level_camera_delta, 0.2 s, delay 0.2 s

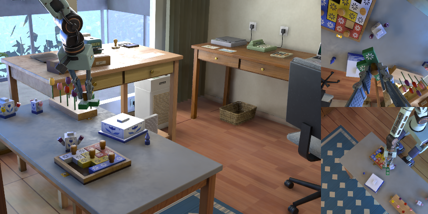R -247 405 1216, 5 91 41, -99 0 12, 19. Camera 602, 1 35 94, 100 -2 0

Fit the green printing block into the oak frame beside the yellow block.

R510501395499453500481
